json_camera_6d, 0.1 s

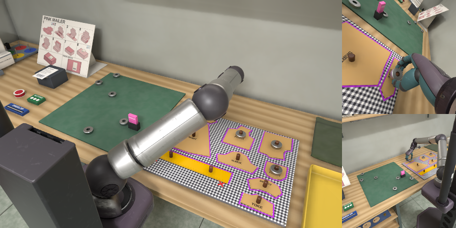R 140 -10 1151, 1 79 62, -88 -29 38, 34, tips 16 22 124, 24 71 125, 7 71 125, -10 43 56, -22 42 51. Base. Camera 746, -1 -79 -61
{"arm": {"position": [0.140, -0.010, 1.151], "rotation": [-0.481, 0.544, -0.688, -0.877, -0.289, 0.384], "gripper": 0.034, "thumb": [0.016, 0.022, 0.124], "index": [0.024, 0.071, 0.125], "middle": [0.007, 0.071, 0.125], "ring": [-0.010, 0.043, 0.056], "little": [-0.022, 0.042, 0.051]}, "base": [0.000, 0.000, 0.000]}

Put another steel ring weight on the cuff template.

{"arm": {"position": [0.140, -0.005, 1.155], "rotation": [-0.481, 0.544, -0.687, -0.877, -0.288, 0.385], "gripper": 0.019, "thumb": [0.018, 0.043, 0.119], "index": [0.023, 0.060, 0.123], "middle": [0.006, 0.060, 0.122], "ring": [-0.010, 0.043, 0.056], "little": [-0.021, 0.042, 0.051]}, "base": [0.000, 0.000, 0.000]}
